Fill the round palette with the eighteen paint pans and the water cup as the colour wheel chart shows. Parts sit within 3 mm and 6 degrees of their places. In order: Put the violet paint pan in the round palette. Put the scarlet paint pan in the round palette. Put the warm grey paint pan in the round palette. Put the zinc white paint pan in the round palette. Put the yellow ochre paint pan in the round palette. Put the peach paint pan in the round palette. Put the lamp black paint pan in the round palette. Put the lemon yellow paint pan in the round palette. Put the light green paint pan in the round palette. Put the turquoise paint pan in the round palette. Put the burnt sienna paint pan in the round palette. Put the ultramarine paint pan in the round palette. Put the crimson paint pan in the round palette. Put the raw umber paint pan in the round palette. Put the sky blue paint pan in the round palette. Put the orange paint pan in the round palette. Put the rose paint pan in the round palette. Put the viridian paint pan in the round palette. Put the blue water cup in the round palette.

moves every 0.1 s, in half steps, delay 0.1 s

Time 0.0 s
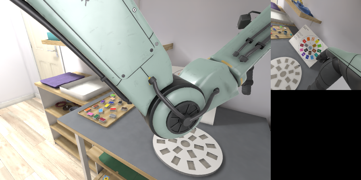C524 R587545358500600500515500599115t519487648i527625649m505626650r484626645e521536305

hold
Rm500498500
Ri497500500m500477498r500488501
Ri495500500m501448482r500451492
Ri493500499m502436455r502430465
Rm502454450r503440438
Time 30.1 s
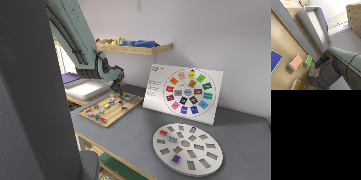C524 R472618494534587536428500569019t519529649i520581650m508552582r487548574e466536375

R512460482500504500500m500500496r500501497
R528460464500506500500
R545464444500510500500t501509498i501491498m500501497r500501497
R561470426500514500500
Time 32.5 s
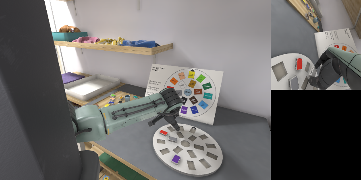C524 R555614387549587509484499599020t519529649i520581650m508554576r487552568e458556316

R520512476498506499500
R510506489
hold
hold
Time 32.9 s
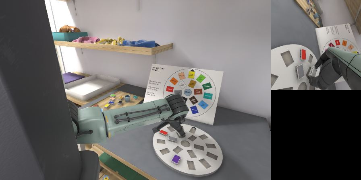C524 R558616382550586507487500599020t519529649i520581650m508554576r487552568e460556316

hold
R500508500t501504499i501496499
R500514500500502500500t500499500i500499500
R498512501i500501500
R498506501
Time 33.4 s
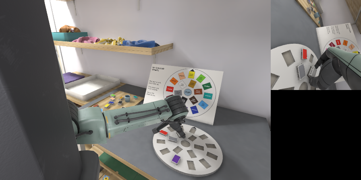C524 R559618382550586506488500599021t520528649i520581650m508554576r487552568e460556316

R500502500t500499500i500501500
R500498500i500501500
R500484500t500495500i499505500m500500501r500500501
R499470502t500494500i499508500m500499506r500498505
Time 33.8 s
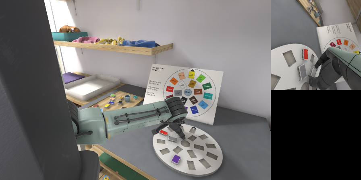C524 R558619382550586506488500599023t519526649i520583651m508554576r487552568e459556316

R496468507500504500500t500496500i500506500m500499507r500497508
R488472516499508502500t500499500i500502499m500500507r500497508
R472480536499514504500t500501500m499500507r500499506
R459490555500520508500m499499506r500500504
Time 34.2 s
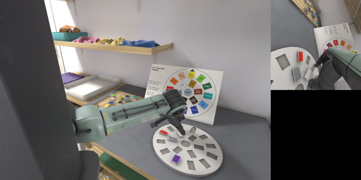C524 R557612384550587504491500600031t519522649i519590650m508553583r487549575e458556315

R448494568501522510500m500500503
R444492575501522510500m500500502
R437490581501522510500m500500502
R432488587503520512500
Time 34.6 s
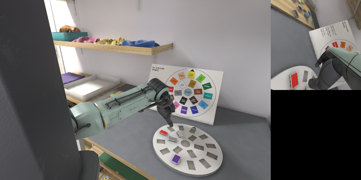C524 R546610398544590496507501600030t519523649i519590650m508553588r487549579e458556315

R427482590504516514500
R425478593504514515500
R425474593504512515500
R427472590504508515500
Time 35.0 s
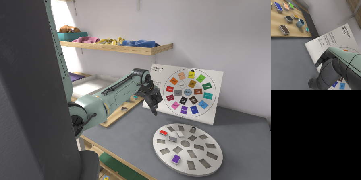C524 R531607417534594492521501598030t519523649i519590650m508552589r487549579e461556320

R426470588506506515500
R426470586506506515500
R424476587504506515500
R424484589504508515500
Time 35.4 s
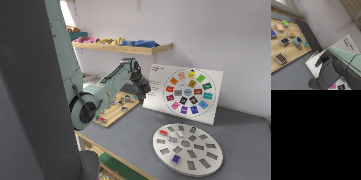C524 R514601437524597493527500596030t519523649i519590650m508552589r487549579e465554332

R424498589507508517500
R426512586507510517500
R425528584506512515500
R423542585508516514500
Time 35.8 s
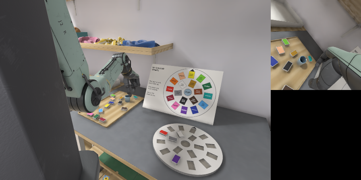C524 R497600457512599495534501594030t519523649i519590650m508552589r487549579e465551346

R431552576507518512500
R443556565507516511500
R460548544506512509500
R476532525506508507500
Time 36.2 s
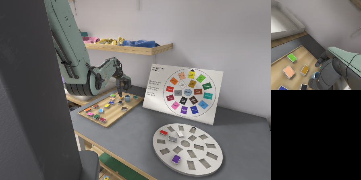C524 R482611474503600498545501589030t519523649i519590650m508552589r487549579e462545361

R490516511503506503500
hold
hold
hold
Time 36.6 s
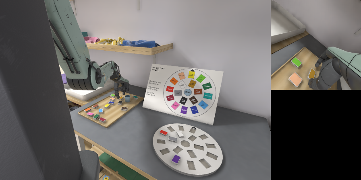C524 R478615478500600499550501587030t519523649i519590650m508552589r487549579e461543365

hold
R500516500t500503500i500499500
R500530500t500505500i500496500
R499524498t500505500
R500508500502500499500t500505500i500496500
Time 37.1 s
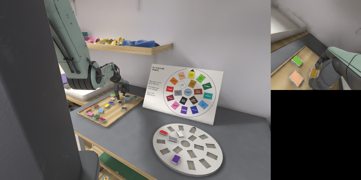C524 R478619478500600499549501587027t519525649i519589650m508552589r487549579e462543366

Rt500504500i500496500
Rt500504500i500496500
Rt500504500i500496500
Rt500502500i500499500
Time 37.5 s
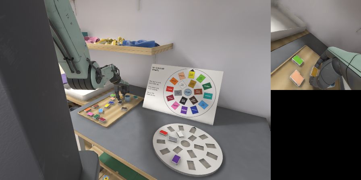C524 R478620478500600500549500587020t520530649i520585650m508552589r487549579e462543366

Rt500505499i500495499m500500498r500500499
R500498500t500507498i501493498m500500496r500500496
R500484500
R501468498t500508498i501492499m500500496r500500496
R508454492m500500496r500500497
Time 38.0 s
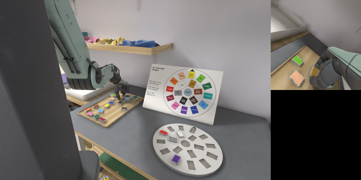C524 R478619478500600500549500587018t519531649i520584649m508552586r487549576e462543365

R518446483m500500496r500500497
R536446463500504500500t501508499m500500496r500501497
R555452442498508501500
R574462422498510501500m500500496r500501497
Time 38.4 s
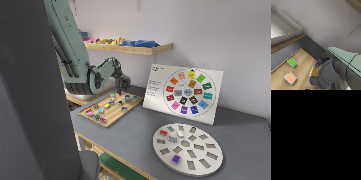C524 R482607473500600501550499586018t519531649i520584650m508553581r487549572e462546359

R586470413500510500500
R589484408498510501500m500501497r500501497
R589494408498512501500
R591500407498512499500
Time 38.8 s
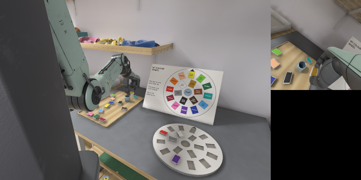C524 R500601455500600501557499582018t519531649i520584650m508553577r487550569e465552344

R591500405498510499500
R589500406498510499500
R589502406498512499500
R589502408498512499500
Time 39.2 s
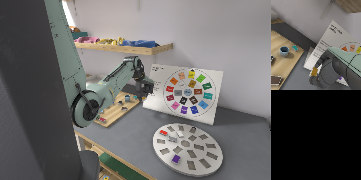C524 R519600434500600501563500578018t519531649i520584650m508554576r487551568e466554331

R589502408500512500500
R589508408500512500500
R589516406498512499500
R589524408498510499500
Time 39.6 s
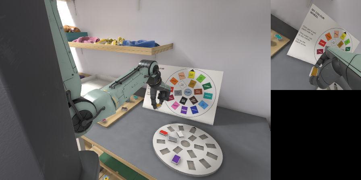C524 R538601414499600501570500572018t519531649i520584650m508554576r487551568e465555324

R589532408499510498500
R589538408499512498500
R587542408498512499500
R578540419498510499500
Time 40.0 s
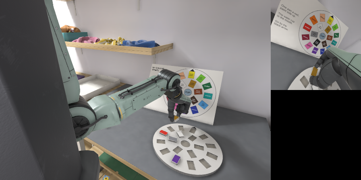C524 R557608393499600501575500566018t519531649i520584650m508554576r487551568e467555321

R565536433498508499500
R544526455499506498500
R525516477499504496500
R510508491
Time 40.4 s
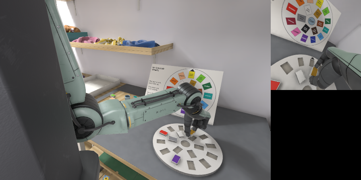C524 R571615378499600501579500562018t519531649i520584650m508554576r487551568e472555321

hold
hold
hold
R496504499500502500500t501504499i501496499
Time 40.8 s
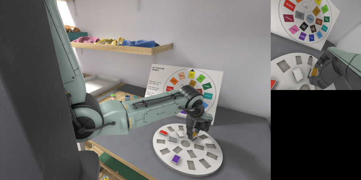C524 R573616377500600500579500561018t519531649i520584650m508554576r487551568e472555321

R493506498501504502500t500501500i500499500
R495508497t500499500i500501500
R499508498
R502508499t500499500i500501500
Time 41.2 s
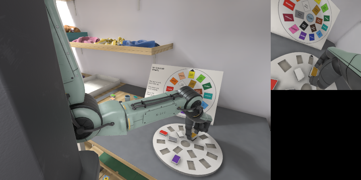C524 R572617377500600500580500559020t520530649i520585650m508554576r487551568e472555321

R500506500t500499500i500501500
Rt500495500i500505500
R500498500t500496500i500504500
R500484500t500496500i500502500m500499505r500499504
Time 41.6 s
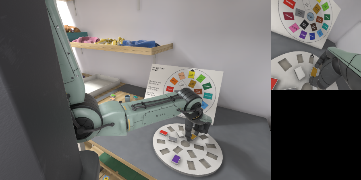C524 R572619377500600500580500559023t519528649i520587650m508554576r487551568e472555321

R498468501i500498500m500500507r500498507
R493456506m500500507r500497508
R483450515m500500507r500499507
R463450533498498501500m500500503r500500505
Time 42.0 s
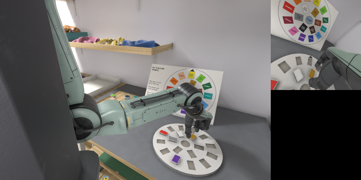C524 R571613377500600501580500559027t519525649i520588650m508553583r487549574e471555321

R443454550498496501500m500500503
R425462566500496500500m500500503
R413468577500494500500
R408480581501494502500
